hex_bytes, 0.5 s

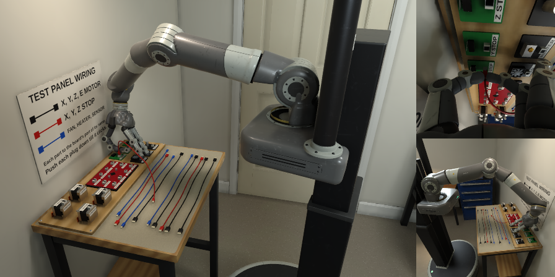R -371 659 1182, -8 96 -27, 96 0 -27, 3, tips 0 -15 157, 30 111 168, 0 12 159, -30 114 165. Base. Camera 694, 0 45 89, 100 1 0

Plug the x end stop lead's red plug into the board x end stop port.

7F67FB7D8800800800FFF80081D7EB8007F680C8007CF7E08007BE827800800800
